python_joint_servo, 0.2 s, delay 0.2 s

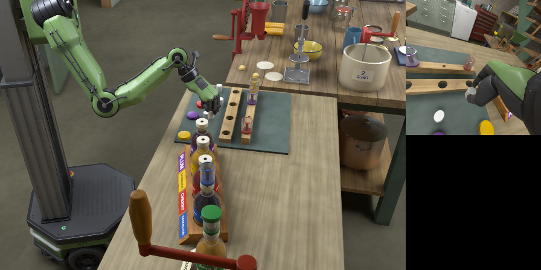R joints 21 23 105 -95 53, 560 -337 99, 14 11 -98, 62 -79 0, 8, tips 15 30 124, 16 62 125, 7 44 67, -10 41 59. Torso joints 689. Base. Camera 306 -1609 941, 14 79 -59, 98 -18 -1
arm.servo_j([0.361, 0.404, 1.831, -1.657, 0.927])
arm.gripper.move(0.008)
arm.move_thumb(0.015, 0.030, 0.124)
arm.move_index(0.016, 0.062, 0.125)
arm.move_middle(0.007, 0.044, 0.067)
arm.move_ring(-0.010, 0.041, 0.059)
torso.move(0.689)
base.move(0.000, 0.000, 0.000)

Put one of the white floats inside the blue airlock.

arm.servo_j([0.537, 0.548, 1.691, -1.799, 1.093])
arm.gripper.move(0.000)
arm.move_thumb(0.016, 0.042, 0.120)
arm.move_index(0.017, 0.051, 0.121)
arm.move_middle(0.007, 0.044, 0.064)
arm.move_ring(-0.010, 0.041, 0.057)
